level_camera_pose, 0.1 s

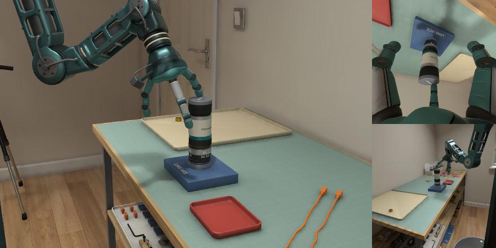R -19 253 992, 24 93 26, -31 -18 94, 146, tips 0 -82 153, 71 41 153, -69 40 154. Base. Camera 447, 0 28 96, 100 0 0
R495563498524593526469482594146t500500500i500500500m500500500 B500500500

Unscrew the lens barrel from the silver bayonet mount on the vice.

R499559501516597517471488595126t500511500i490494500m508495498
